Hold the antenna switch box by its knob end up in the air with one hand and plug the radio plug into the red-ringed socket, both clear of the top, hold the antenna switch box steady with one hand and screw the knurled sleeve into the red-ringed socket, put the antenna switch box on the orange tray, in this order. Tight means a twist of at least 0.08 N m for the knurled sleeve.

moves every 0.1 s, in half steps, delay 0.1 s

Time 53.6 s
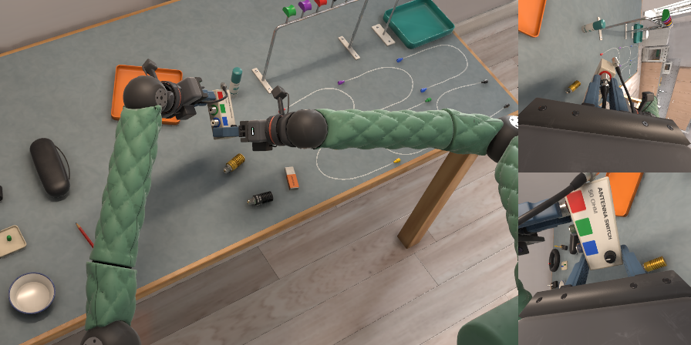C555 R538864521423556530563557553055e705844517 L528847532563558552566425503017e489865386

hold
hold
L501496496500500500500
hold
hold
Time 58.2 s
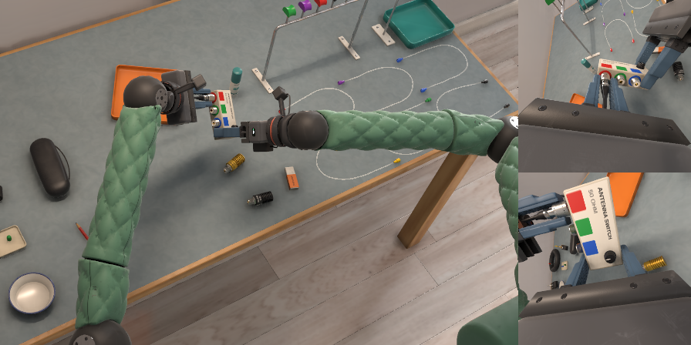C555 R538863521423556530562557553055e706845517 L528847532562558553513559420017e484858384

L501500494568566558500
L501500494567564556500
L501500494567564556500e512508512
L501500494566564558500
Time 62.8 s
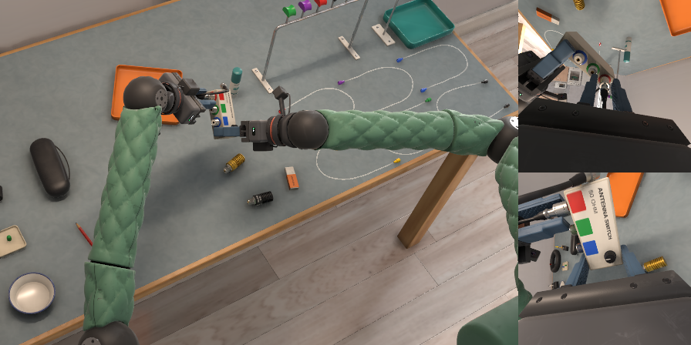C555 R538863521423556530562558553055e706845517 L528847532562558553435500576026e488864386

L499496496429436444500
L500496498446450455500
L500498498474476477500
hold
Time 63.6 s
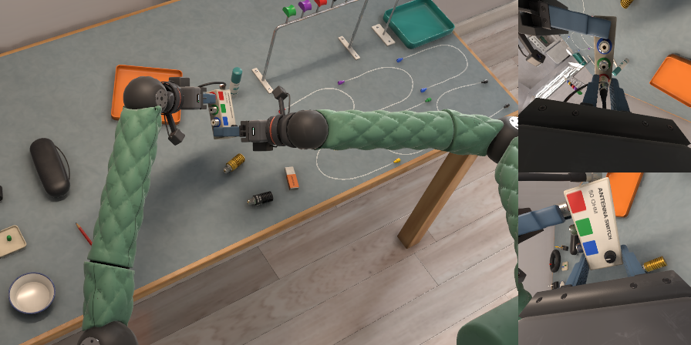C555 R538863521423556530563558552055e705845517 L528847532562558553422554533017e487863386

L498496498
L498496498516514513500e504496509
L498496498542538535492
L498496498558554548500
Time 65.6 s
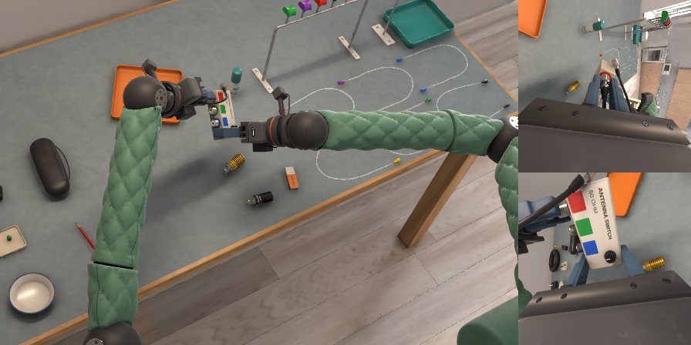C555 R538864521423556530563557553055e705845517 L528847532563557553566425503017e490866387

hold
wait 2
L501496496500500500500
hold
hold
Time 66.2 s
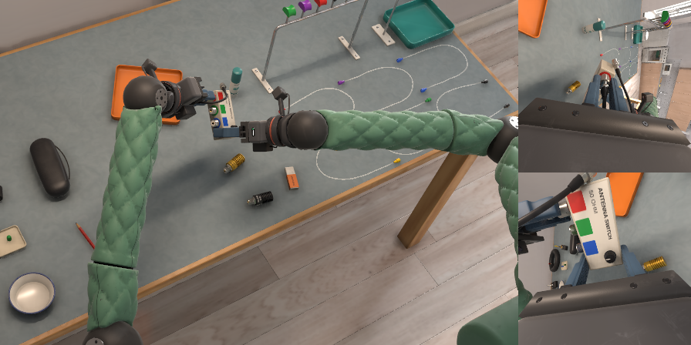C555 R538863521423556530562557553055e705845517 L528847532562558553566425503017e490866387

hold
L499498496500500500513
hold
hold
hold
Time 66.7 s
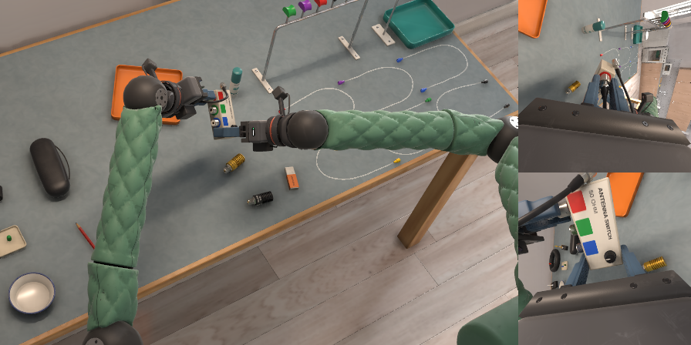C555 R538863521423556530562558553055e705845517 L528847532562558553566425503029e490866387

L501496496500500500520
L494492491498498500500
L483484482496496497500
L467470471493492495500
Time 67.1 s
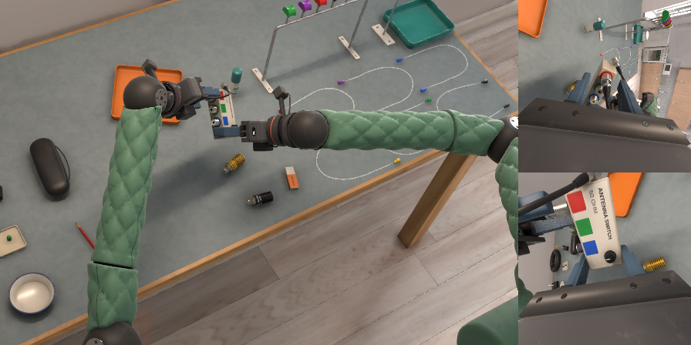C555 R538863521423555530562558553055e706845517 L528847531562558553566425504050e489866386

L455458461490490490500
L442458450486488487500
L434466440484486487500
R493498503498502498500 L430476440484486487500
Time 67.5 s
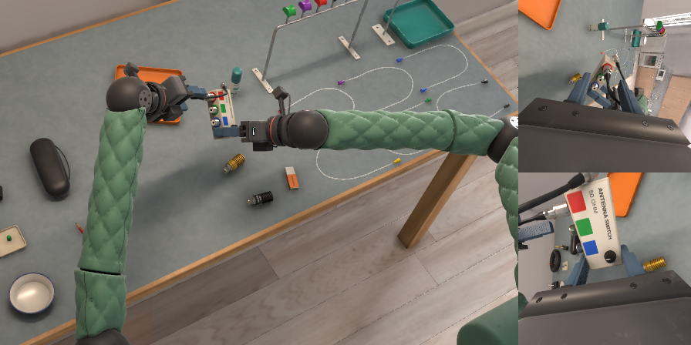C555 R538863521423556530562558553055e706845517 L519840524562558553561422514050e484863381

R485498513497504493500 L435488445486488489500e475492461
R473500525497506485500 L446494453489490492500
R462502537494510478500 L455496461491492492500
R452502546491512474500e407472508 L469498472493496495500
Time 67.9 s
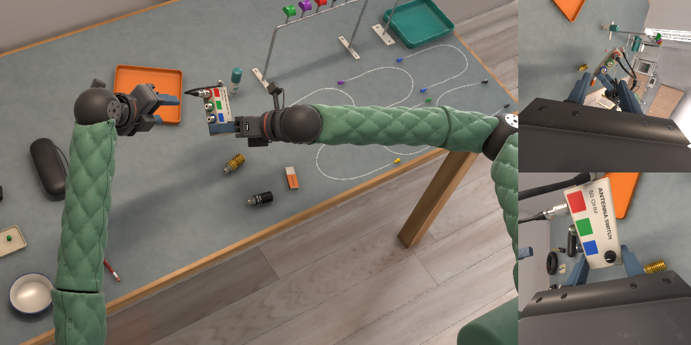C555 R535864525427561531567555550055e700843518 L505837512562558553552419528050e478862370

R449502553491514472500e393466506 L479498482496496497500
R446500557492514470500e382462501 L492496488498498498500
R446502557492514470500e379466495 L499496494
R449500555490516469500
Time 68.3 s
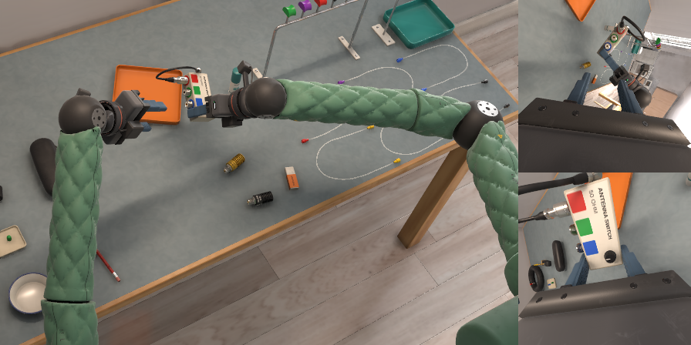C555 R523866536445577532582542539055e680835519 L500837508562558553548419532050e476862366

R449500555490516469500
R446498557492514470500
R447500555492514470500
R451506554492514470500 L502496498
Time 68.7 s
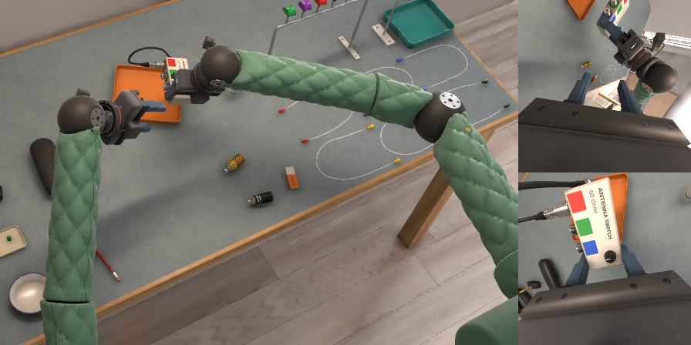C555 R511867549469590529593524526055e654827516 L500837508562558553548419532050e476862366

R454512550493514472500
R463526542494512476500
R476544528497508483500
R489556516500504492500
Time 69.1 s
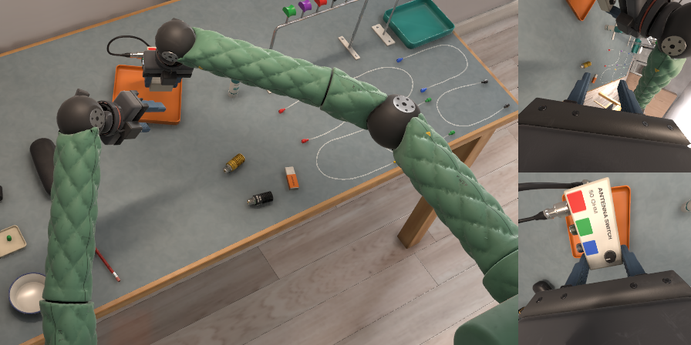C555 R500871559491597524599505516055e626822504 L499837508562558553548418532050e476862366

R498554508502502498500
R504542503
R504530499 L504496499
R503516496
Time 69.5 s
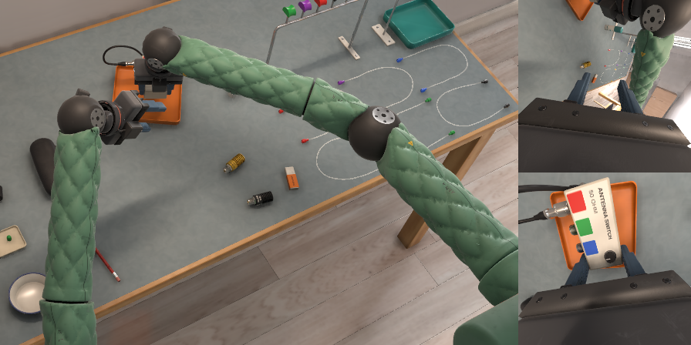C555 R498883562496597523599501513055e619826500 L500837508562558553548419532050e476862366

hold
hold
hold
R504494499
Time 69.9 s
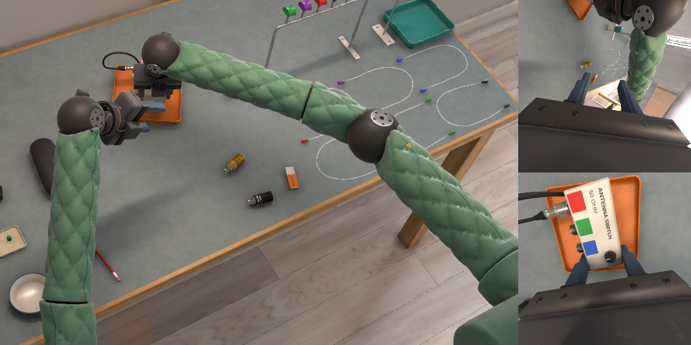C555 R498886561496597524599501514055e619827500 L499837507562558553548418532050e476862366

hold
L502496498
L504496501
hold
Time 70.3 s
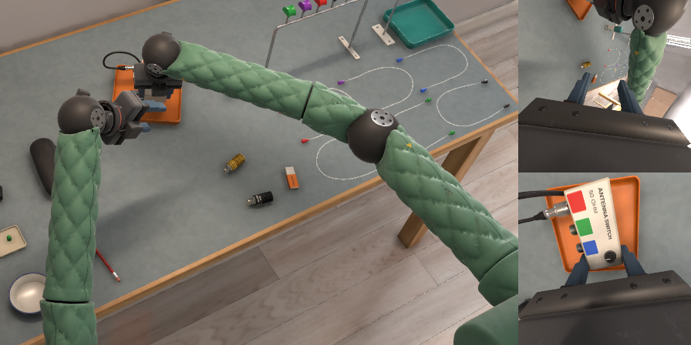C555 R498886562496597524599501513055e619827500 L500837508562558553548418532050e476862366

R504494499
L504496499
hold
hold
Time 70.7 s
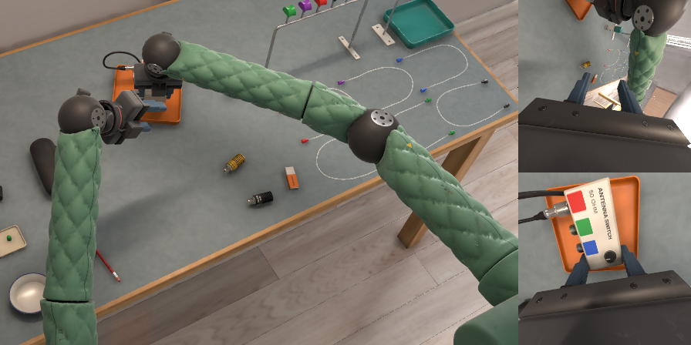C555 R498886562496597524599501513055e619827500 L500837508562558553548418532050e476862366

hold
hold
hold
hold
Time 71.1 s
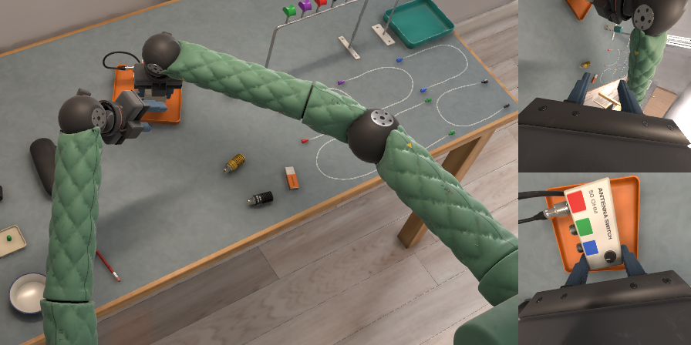C555 R498886562496597524599501513055e619827500 L500837508562558553548418532050e476862366

hold
hold
R511502496496500499500
R520512494490500498500
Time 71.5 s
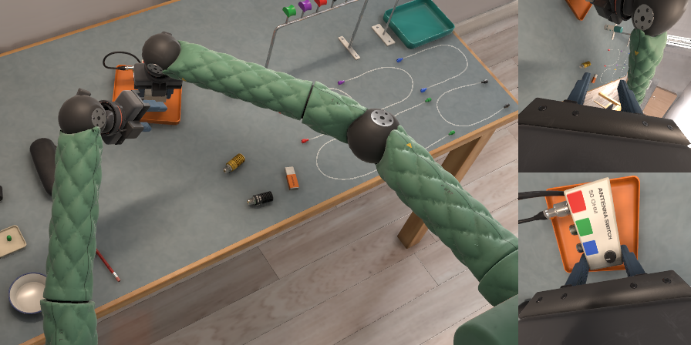C555 R498886562496597524599501513055e619827500 L500837508562558553548418532050e476862366

R522520492490500498500
R520524492490500500500
R514524491
R508522491
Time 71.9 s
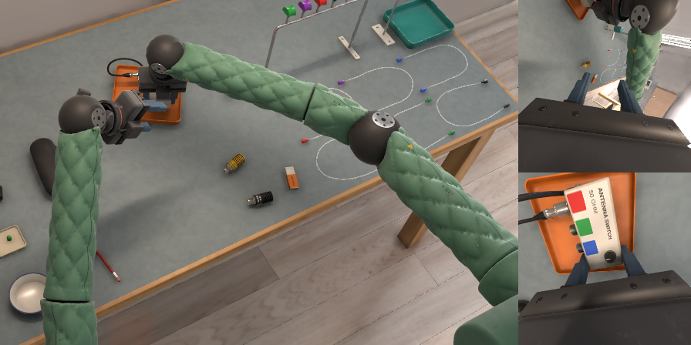C555 R502891561497599516599500514055e621830500 L500837508562558553548418532050e476862366

R503512493
R503506496
hold
hold
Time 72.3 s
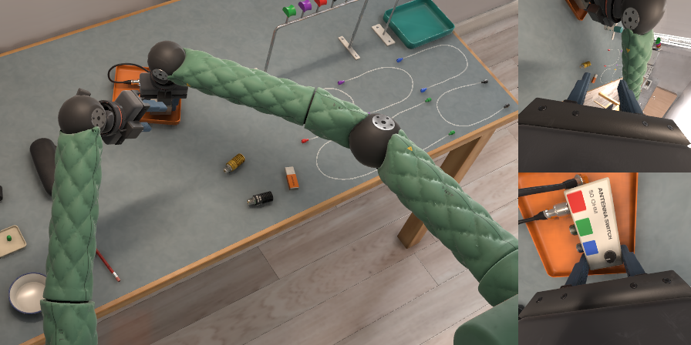C555 R502895559497599515599501513055e621833500 L500837508562558553548418532050e476862366

R504496499
R504496499500500500500
R504498499498500500518
hold
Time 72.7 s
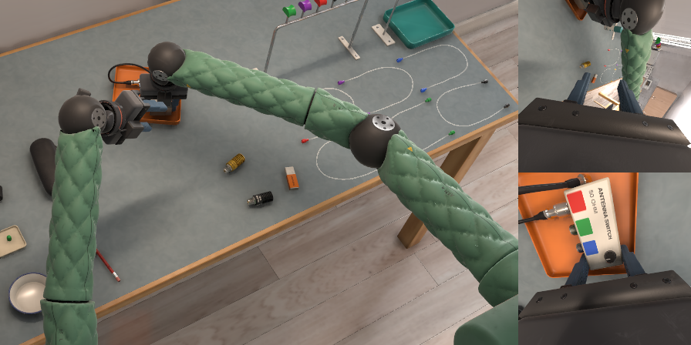C555 R502895559497599516599500514055e621833500 L500837508562558553548418532050e476862366

hold
hold
R503494496
R503482496
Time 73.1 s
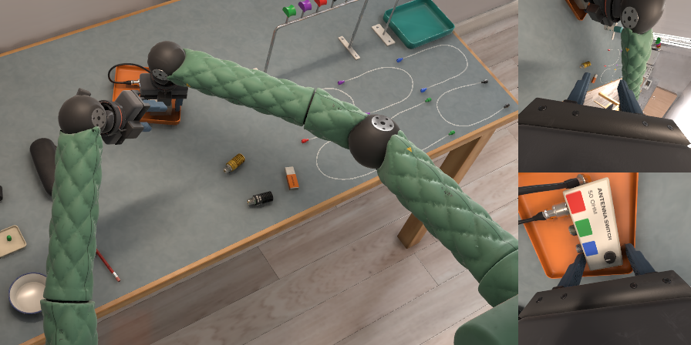C555 R502896560498599515599500514073e621833500 L500837508562558553548418532050e476862366

R503466494
R505446493
R505430493
R505418495
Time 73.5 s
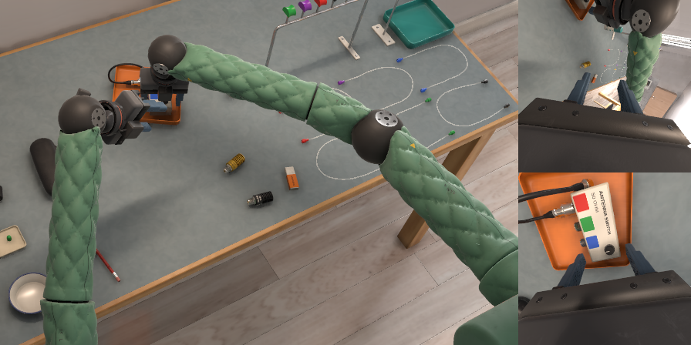C555 R502888559498599515599500514073e622830501 L500837508562558553548418532050e476862366

R505412493
R503416493
R503428493
R503438494
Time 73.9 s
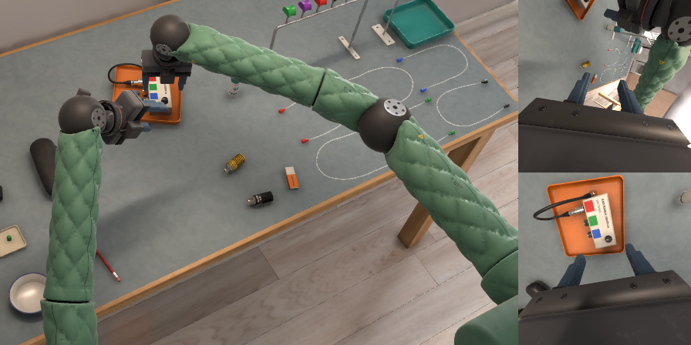C555 R503870557497599515599500514073e624822503 L500837508562558553548418532050e476862366

R505452497
R503464496
R503476496
R505488497
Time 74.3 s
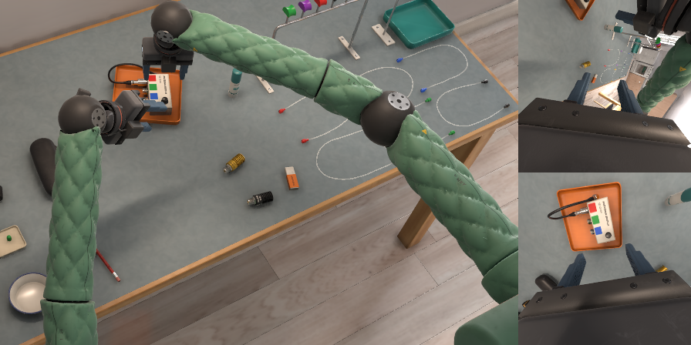C555 R503861557498599515599500514073e624816503 L500837508562558553548418532050e476862366

hold
hold
hold
hold
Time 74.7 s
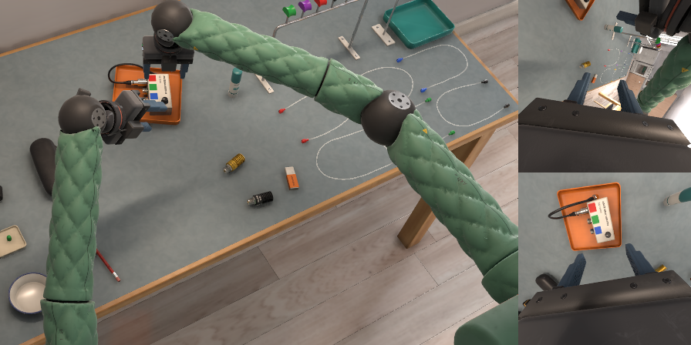C555 R503861557498599515599500514073e624816503 L500837508562558553548418532050e476862366

hold
hold
R504496499
hold
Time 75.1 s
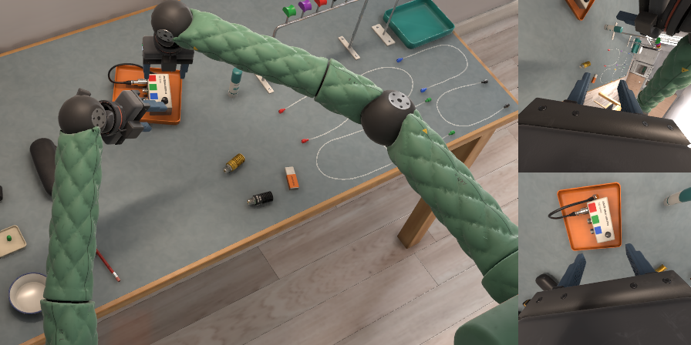C555 R503861557498599515599500514073e624816503 L500837508562558553548418532050e476862366

hold
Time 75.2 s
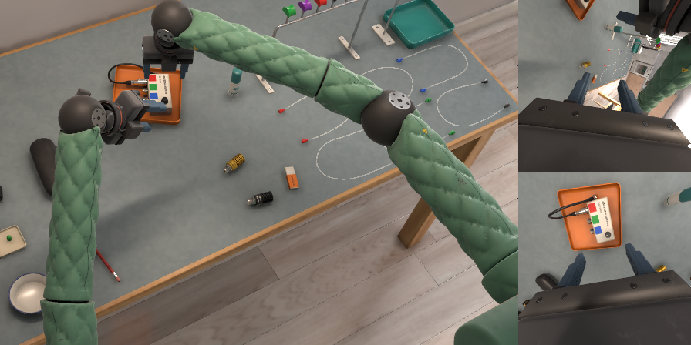C555 R503861557498599515599500514073e624816503 L500837508562558553548418532050e476862366

hold
hold
hold
hold
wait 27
done
